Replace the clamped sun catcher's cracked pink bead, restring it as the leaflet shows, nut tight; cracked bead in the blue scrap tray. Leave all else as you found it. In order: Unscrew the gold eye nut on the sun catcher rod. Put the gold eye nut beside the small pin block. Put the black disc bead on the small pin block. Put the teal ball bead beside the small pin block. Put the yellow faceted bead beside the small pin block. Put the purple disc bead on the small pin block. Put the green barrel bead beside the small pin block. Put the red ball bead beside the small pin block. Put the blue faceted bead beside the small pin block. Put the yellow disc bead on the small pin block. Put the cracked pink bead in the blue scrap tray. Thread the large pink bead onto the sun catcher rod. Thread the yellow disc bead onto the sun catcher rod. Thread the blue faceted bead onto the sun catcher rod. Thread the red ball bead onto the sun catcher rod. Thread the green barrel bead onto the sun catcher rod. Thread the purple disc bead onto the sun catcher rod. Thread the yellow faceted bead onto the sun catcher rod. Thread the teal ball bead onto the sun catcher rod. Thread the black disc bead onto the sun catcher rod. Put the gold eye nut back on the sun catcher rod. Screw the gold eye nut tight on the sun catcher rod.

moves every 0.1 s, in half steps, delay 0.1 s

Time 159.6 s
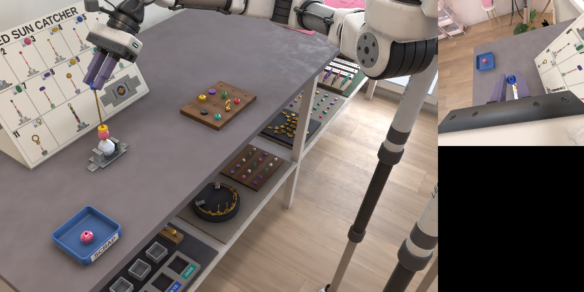C540 R432622440456567440419500559020e544600500

R500508500
R500508500
hold
hold
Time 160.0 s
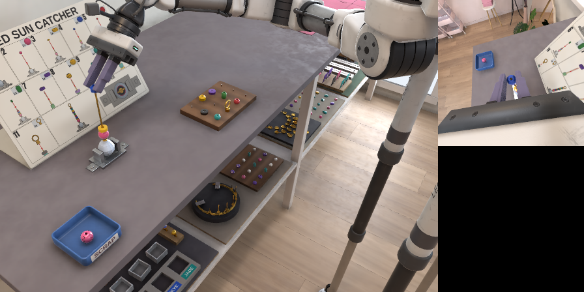C540 R432623440456567440419500559020e544601500

hold
R500510500
R500526500
R500548500
R500566500
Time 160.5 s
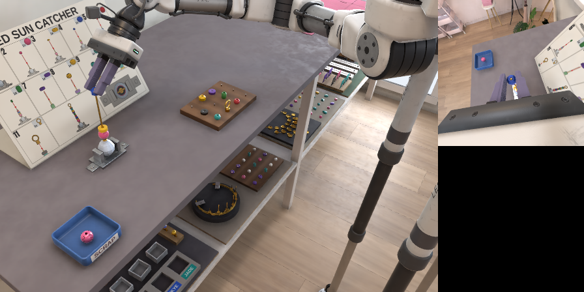C540 R432626440456567440419500559020e544602500

R500574500
R500568500
R500554500
R500540500
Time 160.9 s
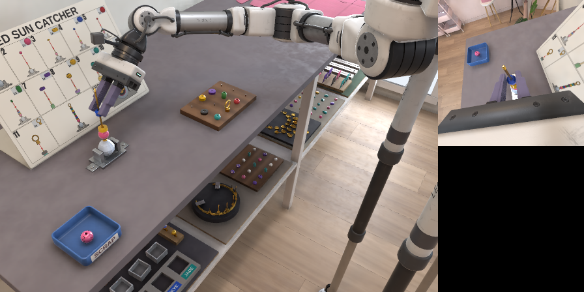C540 R432641441456567439419500559020e546610499

R500528500
R500516500500500500513
R500508500
hold
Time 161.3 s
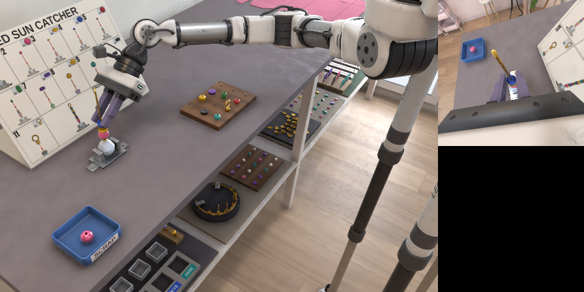C540 R432647441456567440419500559020e546613498

hold
hold
hold
hold
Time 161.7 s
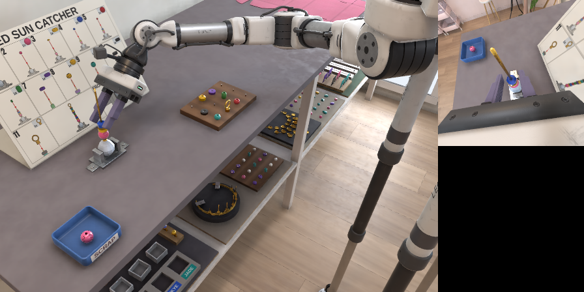C540 R432648441456567440419500559033e546613497

hold
R509498511
R519496525
R534492545
R550492560
